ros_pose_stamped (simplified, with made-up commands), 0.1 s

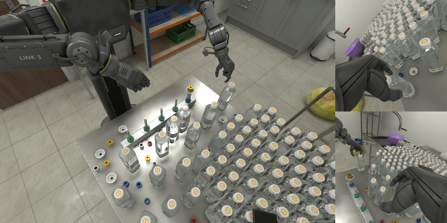R 462 -48 409, -19 36 -91, 88 47 0, 28, tips 13 11 105, 13 67 105, 5 37 62, -8 34 56, -18 33 50. L 543 368 244, -1 -1 -100, -100 -9 1, 26, tips 13 -13 104, 13 -66 105, 6 -36 63, -8 -34 55, -18 -33 50. Base. Camera 831 -242 823, -43 38 -82, 64 77 3
right_pose: {position: {x: 0.4624, y: -0.0482, z: 0.4087}, orientation: {x: -0.502, y: -0.839, z: -0.109, w: 0.180}}
right_gripper: {position: 0.0282}
right_thumb: {thumb_x: 0.0127, thumb_y: 0.0111, thumb_z: 0.1047}
right_index: {index_x: 0.0127, index_y: 0.0670, index_z: 0.1050}
right_middle: {middle_x: 0.0052, middle_y: 0.0369, middle_z: 0.0619}
right_ring: {ring_x: -0.0081, ring_y: 0.0340, ring_z: 0.0556}
right_little: {little_x: -0.0180, little_y: 0.0329, little_z: 0.0499}
left_pose: {position: {x: 0.5429, y: 0.3677, z: 0.2445}, orientation: {x: 0.738, y: -0.675, z: 0.001, w: 0.006}}
left_gripper: {position: 0.0257}
left_thumb: {thumb_x: 0.0130, thumb_y: -0.0127, thumb_z: 0.1045}
left_index: {index_x: 0.0127, index_y: -0.0657, index_z: 0.1050}
left_middle: {middle_x: 0.0055, middle_y: -0.0362, middle_z: 0.0625}
left_ring: {ring_x: -0.0084, ring_y: -0.0340, ring_z: 0.0552}
left_little: {little_x: -0.0178, little_y: -0.0325, little_z: 0.0498}
base: {forward: 0.0000, left: 0.0000, turn_left: 0.000}

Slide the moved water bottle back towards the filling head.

right_pose: {position: {x: 0.4625, y: -0.0480, z: 0.4087}, orientation: {x: -0.502, y: -0.839, z: -0.109, w: 0.180}}
right_gripper: {position: 0.0284}
right_thumb: {thumb_x: 0.0126, thumb_y: 0.0113, thumb_z: 0.1047}
right_middle: {middle_x: 0.0052, middle_y: 0.0367, middle_z: 0.0613}
right_ring: {ring_x: -0.0082, ring_y: 0.0338, ring_z: 0.0549}
right_little: {little_x: -0.0179, little_y: 0.0329, little_z: 0.0499}
left_pose: {position: {x: 0.5819, y: 0.4103, z: 0.2453}, orientation: {x: 0.736, y: -0.677, z: -0.001, w: 0.000}}
left_thumb: {thumb_x: 0.0130, thumb_y: -0.0129, thumb_z: 0.1045}
left_index: {index_x: 0.0127, index_y: -0.0665, index_z: 0.1050}
left_middle: {middle_x: 0.0056, middle_y: -0.0362, middle_z: 0.0618}
left_ring: {ring_x: -0.0084, ring_y: -0.0340, ring_z: 0.0553}
left_little: {little_x: -0.0172, little_y: -0.0326, little_z: 0.0491}
base: {forward: 0.0000, left: -0.0001, turn_left: 0.000}
